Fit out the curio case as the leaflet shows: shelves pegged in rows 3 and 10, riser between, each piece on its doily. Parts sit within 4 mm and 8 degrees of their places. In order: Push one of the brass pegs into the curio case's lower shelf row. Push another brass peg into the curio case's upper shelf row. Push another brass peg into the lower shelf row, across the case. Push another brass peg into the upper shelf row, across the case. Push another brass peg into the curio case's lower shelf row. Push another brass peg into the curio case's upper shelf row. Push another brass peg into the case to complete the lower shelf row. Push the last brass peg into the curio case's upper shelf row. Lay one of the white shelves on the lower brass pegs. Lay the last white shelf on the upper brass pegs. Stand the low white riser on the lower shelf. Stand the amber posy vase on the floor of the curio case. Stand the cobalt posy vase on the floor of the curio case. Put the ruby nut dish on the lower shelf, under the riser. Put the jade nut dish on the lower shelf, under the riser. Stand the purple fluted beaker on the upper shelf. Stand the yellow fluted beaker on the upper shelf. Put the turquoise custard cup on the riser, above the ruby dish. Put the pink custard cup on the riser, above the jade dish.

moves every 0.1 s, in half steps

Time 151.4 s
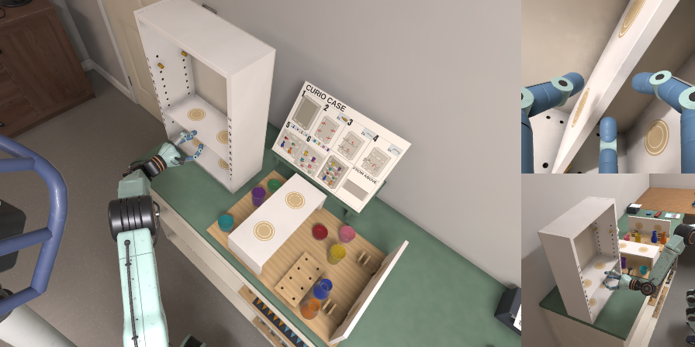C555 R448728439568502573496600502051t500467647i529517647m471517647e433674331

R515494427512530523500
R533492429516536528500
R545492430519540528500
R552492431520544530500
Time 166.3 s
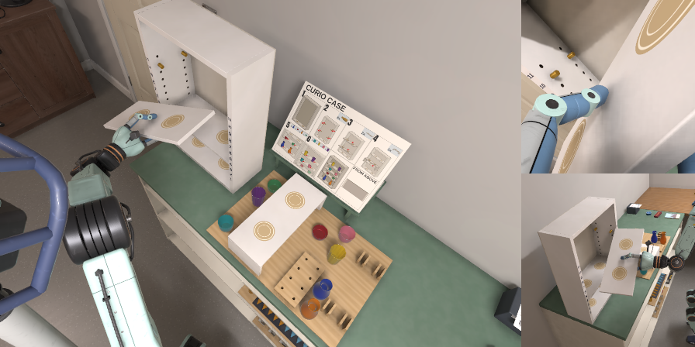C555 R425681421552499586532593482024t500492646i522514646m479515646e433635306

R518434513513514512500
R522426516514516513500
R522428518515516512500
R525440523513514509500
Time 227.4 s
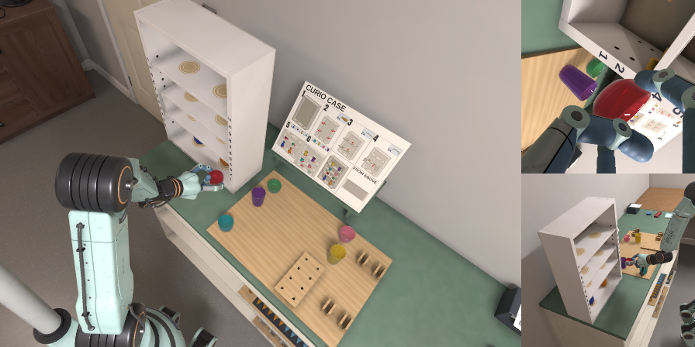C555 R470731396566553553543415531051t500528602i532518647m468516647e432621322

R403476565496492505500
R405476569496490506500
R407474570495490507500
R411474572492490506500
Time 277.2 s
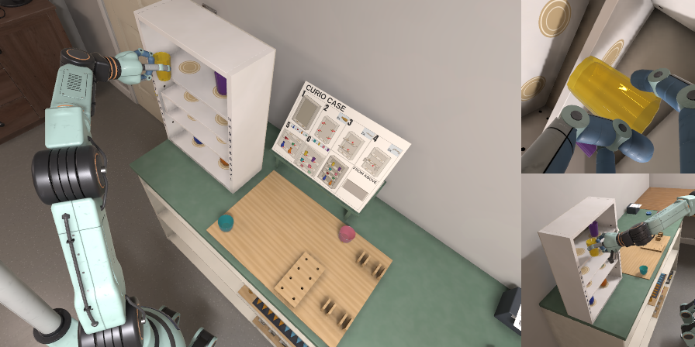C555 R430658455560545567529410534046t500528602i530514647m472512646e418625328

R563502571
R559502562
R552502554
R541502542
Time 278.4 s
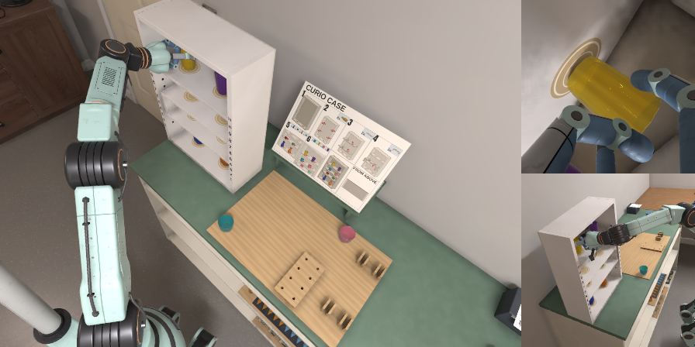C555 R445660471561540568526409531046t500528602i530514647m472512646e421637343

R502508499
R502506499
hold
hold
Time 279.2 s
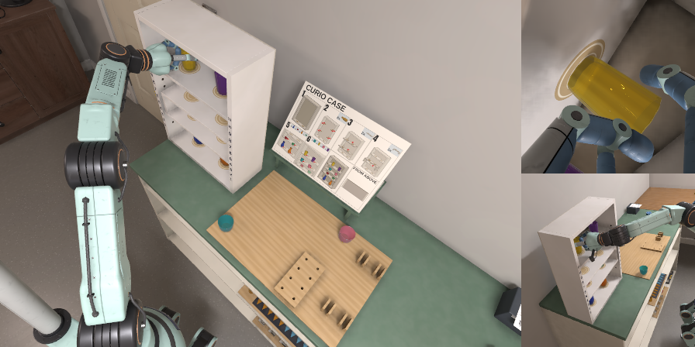C555 R445661471562540568525408531061t500528602i540520648m462518647e421637342

Ri511508499m488508500
Ri504504498m494506499
Ri499502499m499504500
hold
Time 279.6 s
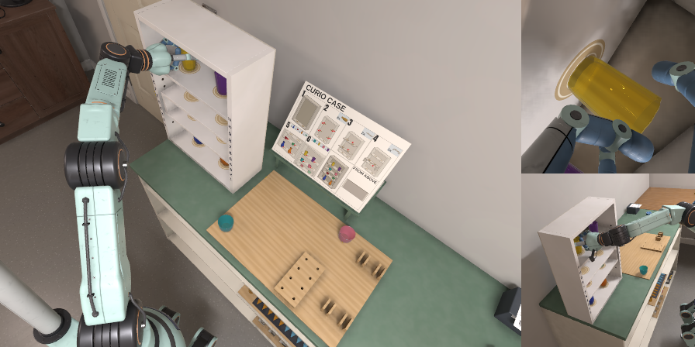C555 R445661471562540568525408531072t500528602i545526647m455525647e421637342

Ri498500500
Rm501500500
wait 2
R486498487
R474496471
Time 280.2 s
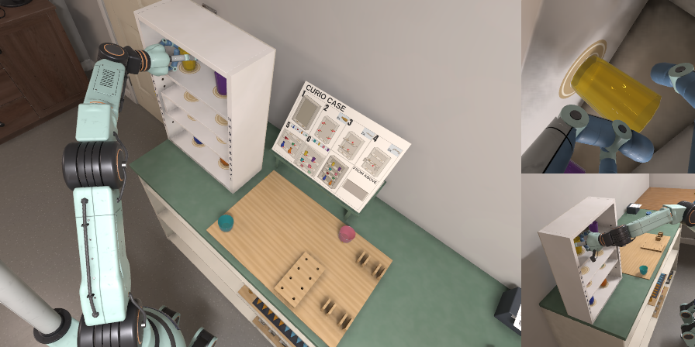C555 R443660469562540568525408531071t500528602i544525647m456525647e421636341

R458492452
R447492440
R444498430500502500500
R447506422498504501500
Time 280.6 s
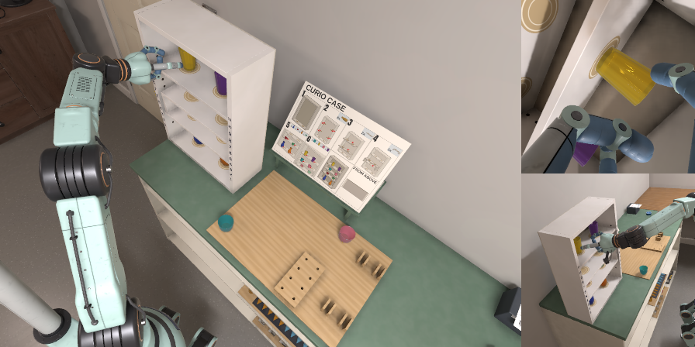C555 R432660455562539568525408530071t500528602i544525647m456525647e419627331

R465524419497508504500
R490544418496512505500
R513564419494516505500
R528576418494520505500
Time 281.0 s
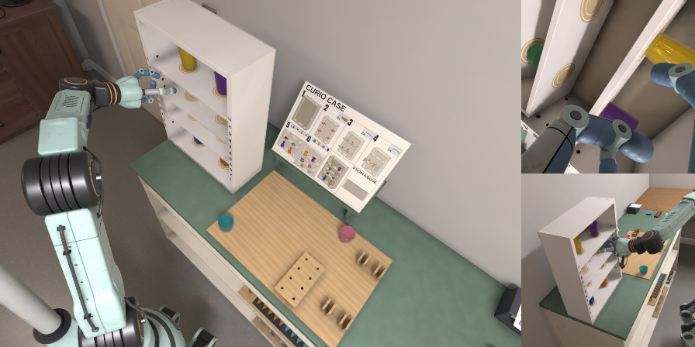C555 R431670437567543561530410530071t500528602i544525647m456525647e420620321

R534582417494522505500
R536584417496520505500
R536584417496520505500
R535584415496520505500
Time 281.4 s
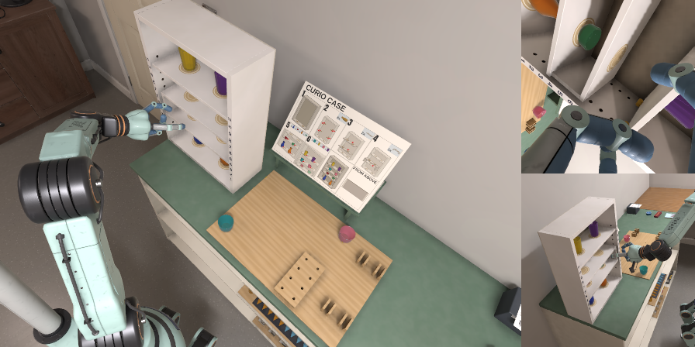C555 R439688418573546551537411527071t500528602i544525647m456525647e422618316

R536584417496520502500
R536586417498520501500
R534586417500520500500
R534584417499518498500
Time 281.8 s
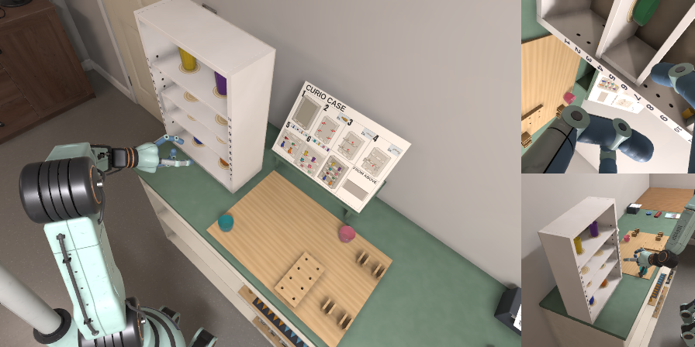C555 R447707399579546540540411522071t500528603i544525647m456525647e423618316

R534582417499518498500
R534582417500516500500
R534584417501516497500
R535582419503514496500
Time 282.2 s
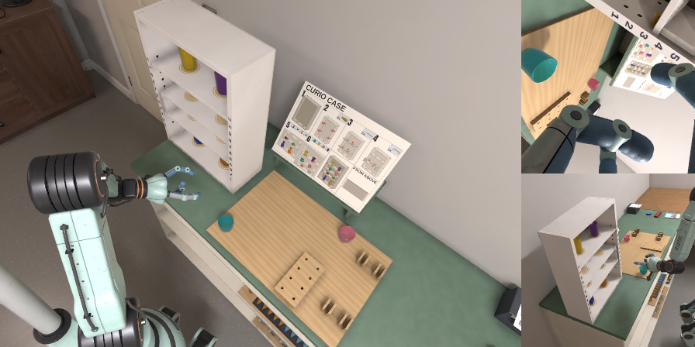C555 R455725381584543532540410516071t500528602i544525647m456525647e422621322

R534582422501514497500
R533582429501512497500
R532582448501508497500
R527578469502506499500
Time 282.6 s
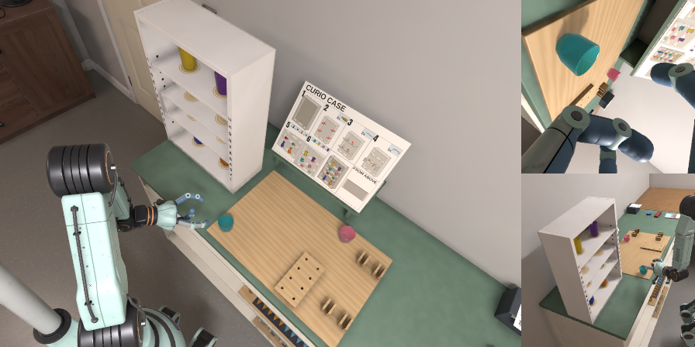C555 R462742367587541526539409512071t500528602i544525647m456525647e420630335

R521568485
R516552496
R509528500
hold
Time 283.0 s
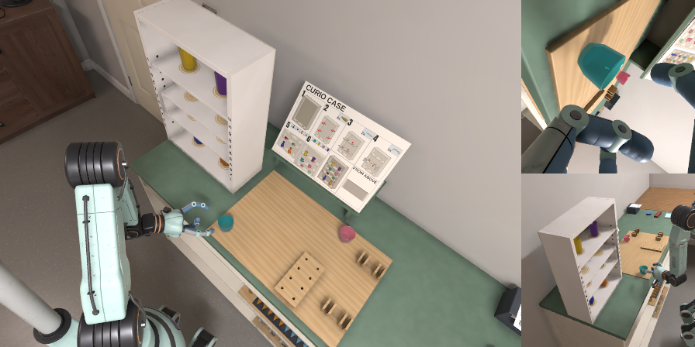C555 R465752366588541526539409511071t500528602i544525647m456525647e420640345

R500500500
hold
R503502501
R513508503
R527518504498500501500
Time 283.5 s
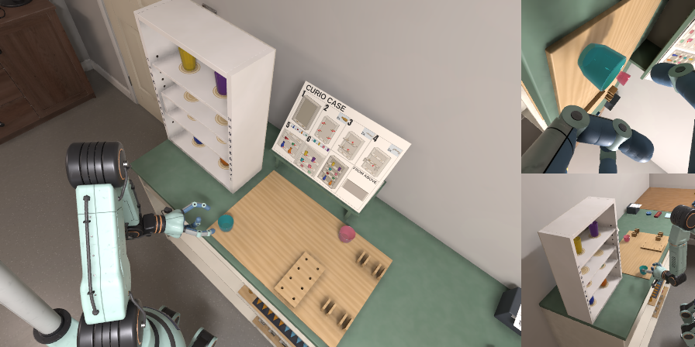C555 R466752366587541526540409511071t500528602i544525647m456525647e420640345

R538528508
R540534509
R539534510
R534532510
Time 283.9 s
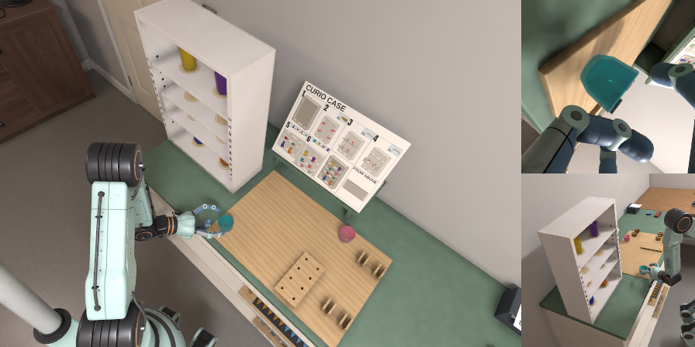C555 R475759368587542525540409512071t500528603i544525647m456525647e427646350

R529526508
R521518505
hold
hold
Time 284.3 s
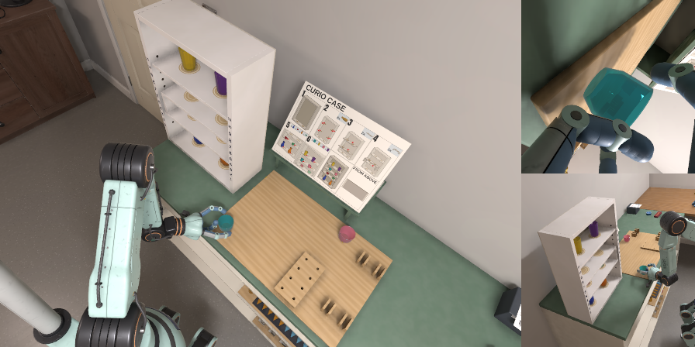C555 R480764369587542525540409512071t500528602i544525647m456525647e431651353

hold
R500500500
Ri492495500m508495500
Ri487492500m513493500
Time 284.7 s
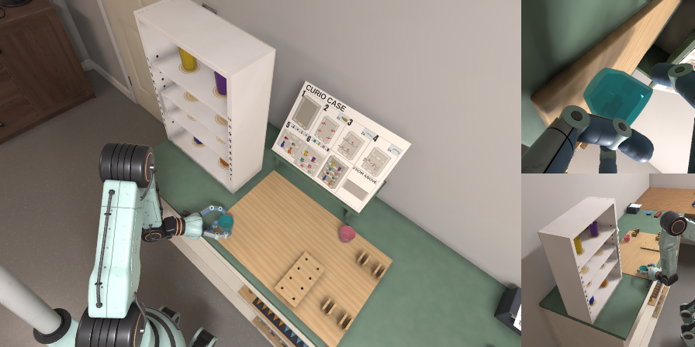C555 R479763369587542525540409512068t500528603i543524647m458524647e431650353

hold
hold
Ri494497499m505497500
Ri491496498m508496499
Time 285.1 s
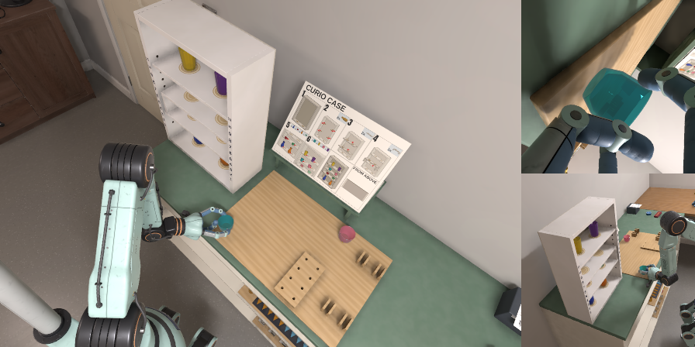C555 R479763369587542525540409512055t500528602i534519647m466519647e431650353

Ri488495497m510495498
Ri486495496m512494497
Ri484495496m514494496
Ri483495496m516494496
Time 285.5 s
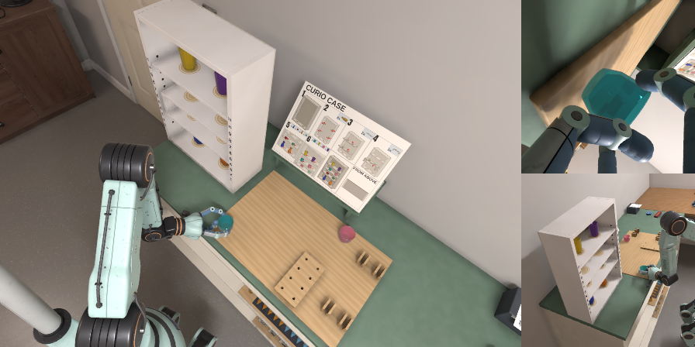C555 R479763369587542525540409512053t500528602i532518646m466518647e431650353

hold
hold
R500490500
R500476500
R498458501
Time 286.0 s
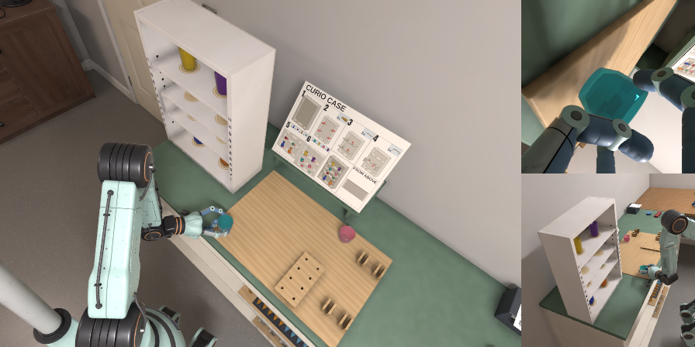C555 R479761370587542525540409512051t500528603i532515646m466515647e431648351

R496440502
R488428513500498500500
R478422527500496500500
R461424547499492498500
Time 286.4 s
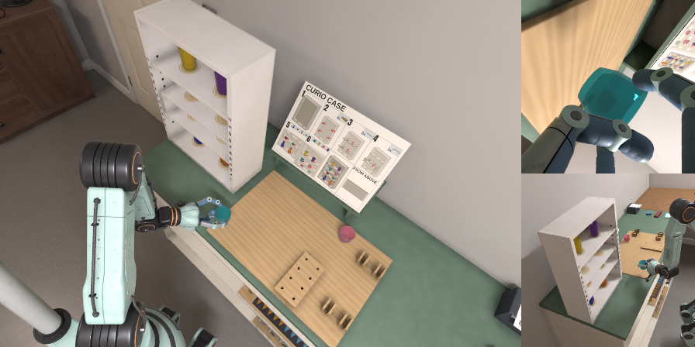C555 R477746373587542527540409513051t500528602i531515646m466515647e429634340

R447428563499488498500
R438434572499484498500
R436434577498484501500
R436436577498484501500
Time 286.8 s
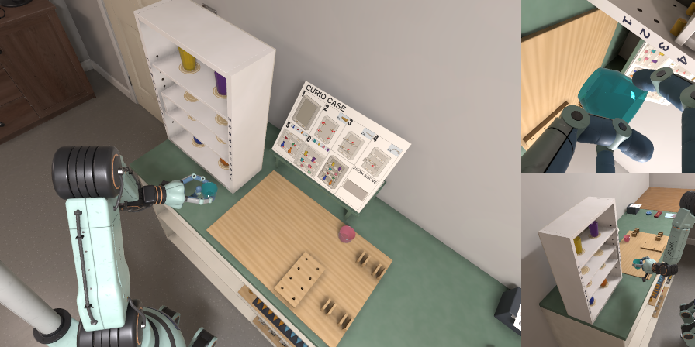C555 R464731388584542535538409518051t500528603i531515646m466515647e424626330

R434436578500482500500
R433434579500480500500
R434436578500480500500
R436436577503480501500
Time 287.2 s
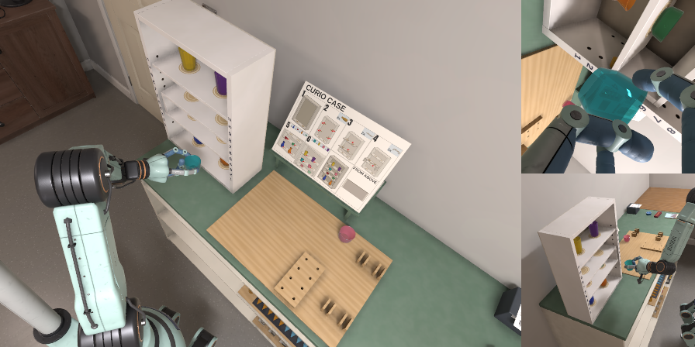C555 R449717405578543546536410524051t500528602i531515646m466515647e421623325

R434436578503480501500
R433436576500480500500
R436436577502478499500
R439436578503478501500
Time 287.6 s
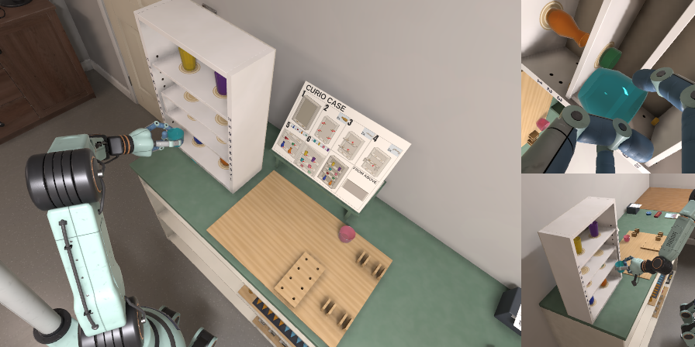C555 R436705421571543556533410528051t500528602i531515646m466515647e418623324

R440442580503478501500
R452456578504482498500
R468470579504486498500
R488486569
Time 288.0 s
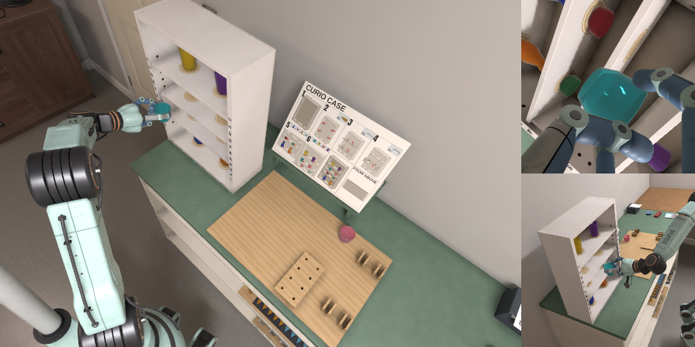C555 R423693440562542566528409531051t500528602i531515646m466515647e416626329

R501500555502496499500
R505504531
R503502510
R500500500501498502500
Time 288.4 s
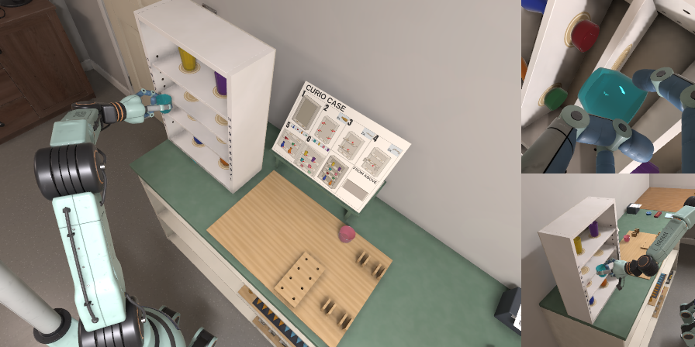C555 R423693448562541567527409531051t500528602i531515646m466515647e415629333

hold
hold
R512502510503500496500
R524504521504500494500
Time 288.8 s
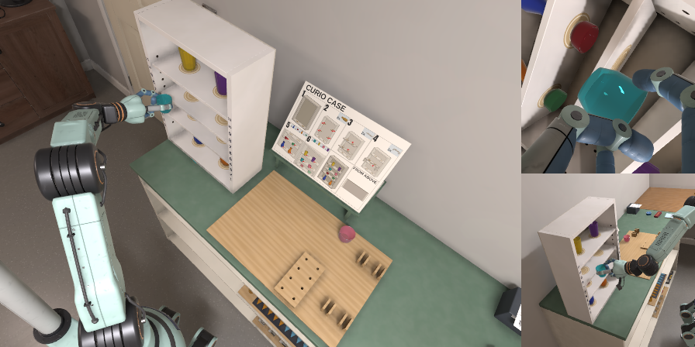C555 R423693448561541568528409531051t500528602i531515646m466515647e415630333

R536506536504500494500
R543504545502500495500
R549502552
R550500553
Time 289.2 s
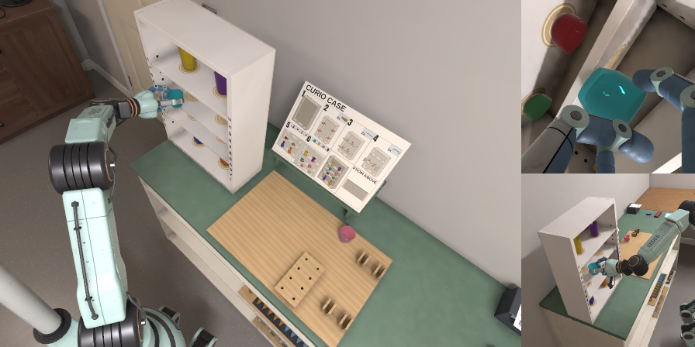C555 R433694458563538568524407529051t500528602i531515646m466515647e417635339

R549500552
R545500549
R536502540
R526504529
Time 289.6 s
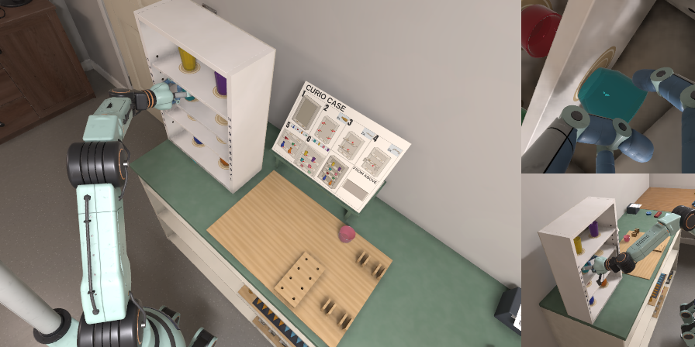C555 R443694469563538568524407529051t500528603i531515646m466515647e420641346

R515504517
R509506509
hold
hold
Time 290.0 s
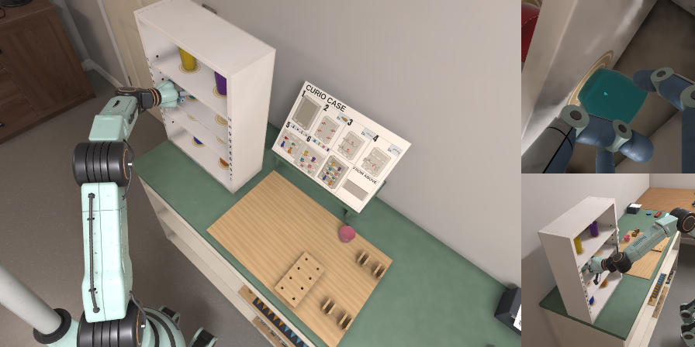C555 R445695471563538568524407529051t500528602i531515646m466515647e421643348

hold
hold
hold
Ri513508500m487508500
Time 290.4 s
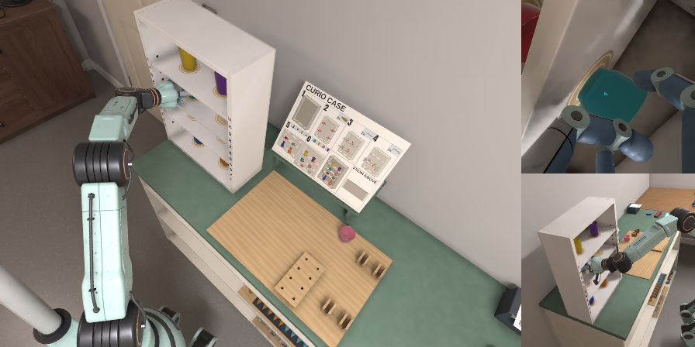C555 R445695471563537568524407529051t500528602i532515646m466515647e421643348

Ri514508501m485509501
Ri516509501m484509501
Ri510506499m492506499
Ri502503499m501502499
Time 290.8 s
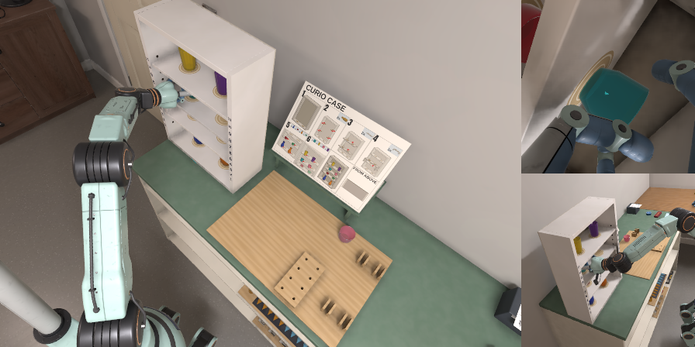C555 R445695471563537568524407529075t500528602i547525647m451525647e421643348

Ri498501499m505500499
Ri497500500
hold
Rm502500500
Ri499500500
hold
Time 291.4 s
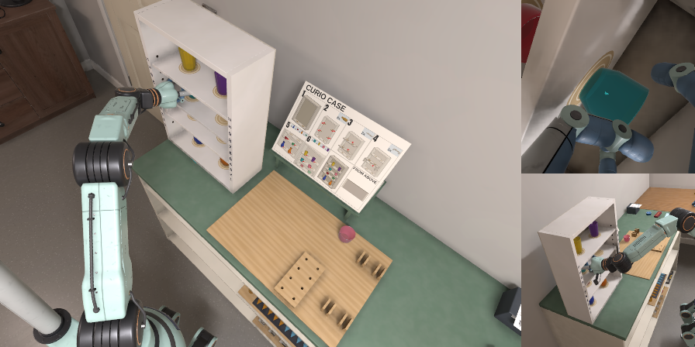C555 R445695471563537568524407529071t500528602i544525647m456525647e421643348

hold
R486498487
R474496471
R459494454
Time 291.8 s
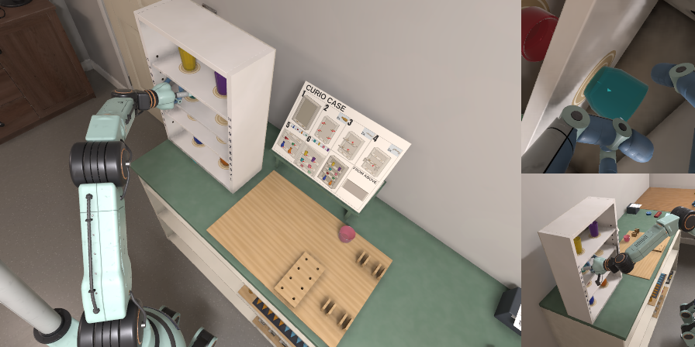C555 R442695468562537569524407529071t500528602i544526646m456525647e420641346

R449492440
R446492429
R454498423500502500500
R480506416503506496500
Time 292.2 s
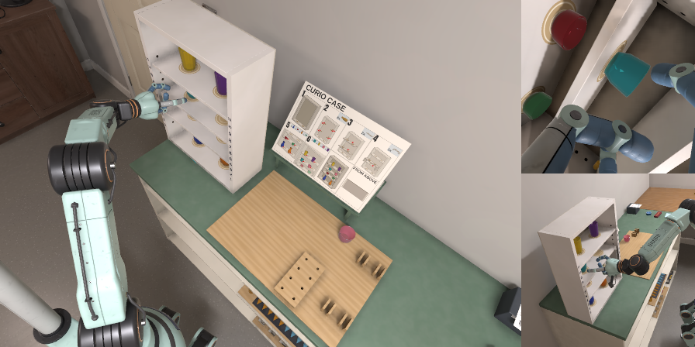C555 R431693453563537569523407528071t500528602i544526646m456525647e417632336

R512514413505510493500
R545524412507510492500
R568530414506512490500
R580532414506512490500
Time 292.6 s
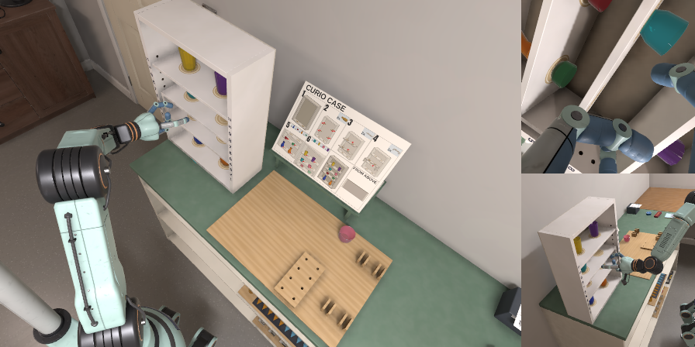C555 R439698434569529566519404522071t500528602i544526646m456525647e420625329

R581534416506510490500
R585534416506510490500
R587532420504510491500
R589532423504510494500
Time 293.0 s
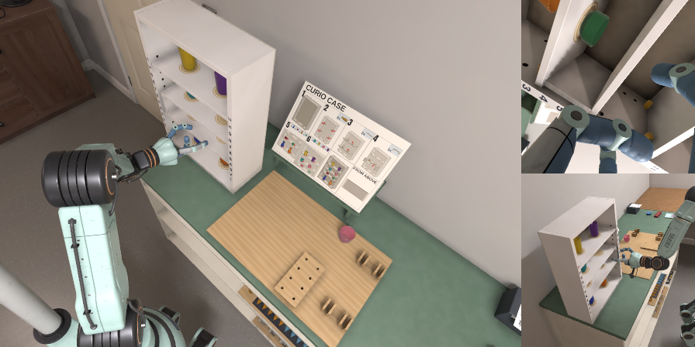C555 R458704416574521563514402517070t500528603i544526646m456525647e426623325

R591534422504508494500
R591534427502506495500
R592532429500506496500
R595530431499506498500
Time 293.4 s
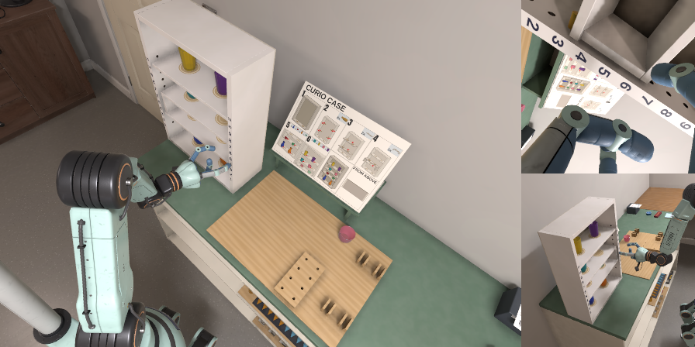C555 R478712400578517560511402514071t500528602i544526646m456525647e433622324

R596530433497506499500
R598530437497506499500
R599532438498506501500
R600532440497506504500
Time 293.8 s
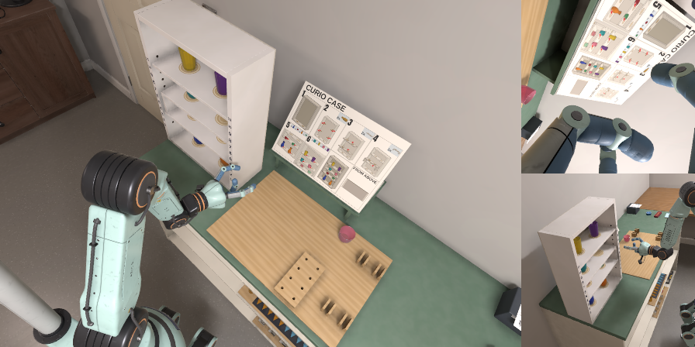C555 R499718386580518557511402515070t500528603i544526646m456525647e444624324

R602530441497506504500
R604528445496506505500
R605528446496506506500
R606528448496506506500
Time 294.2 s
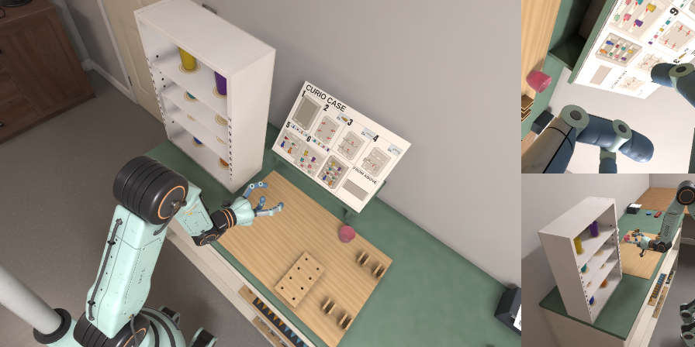C555 R522725374581522554516403517071t500528602i544526646m456525647e458627322

R608530452496506509500
R607528455495506512500
R608526456495506512500
R607526459496506511500
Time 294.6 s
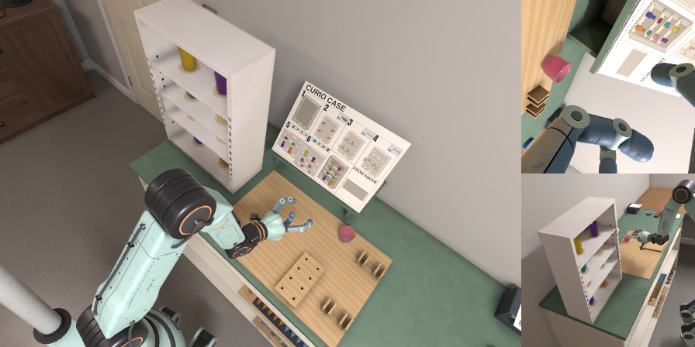C555 R547732364582530549524405519070t500528602i544526646m456525647e471630317

R606528462497508513500
R604530467497508513500
R598534472497506513500
R579544482498506510500
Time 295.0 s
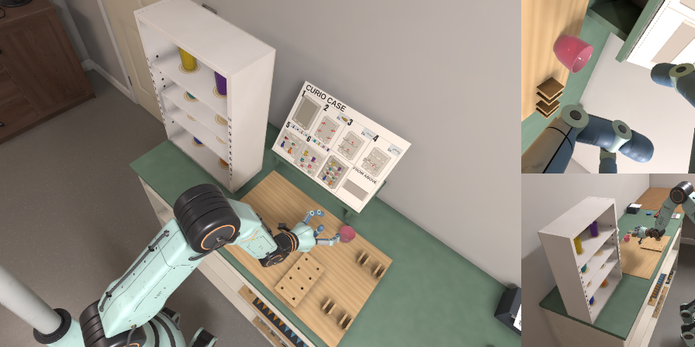C555 R569739356581539545533408520070t500528602i544526646m456525647e483637314

R558552491499504507500
R534552501
R519548506
R507528505
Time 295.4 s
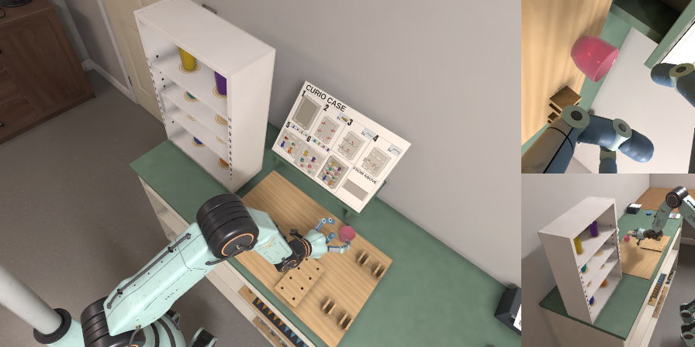C555 R579750356580541543536409519071t500528602i544526646m456525647e491646315

R501510502
hold
hold
hold
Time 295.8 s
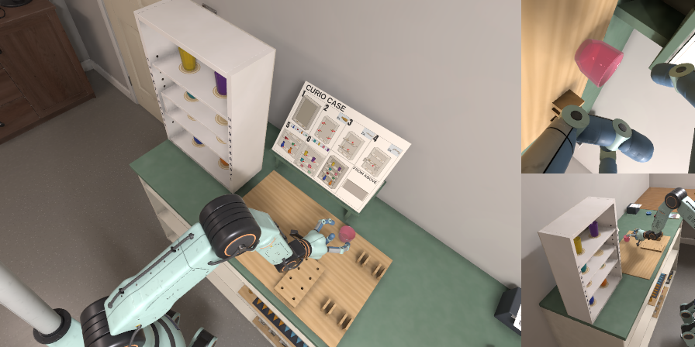C555 R579751356580541543536409519070t500528603i544526646m456525647e492647315

hold
R510512506
R522526511
R531536516498502501500
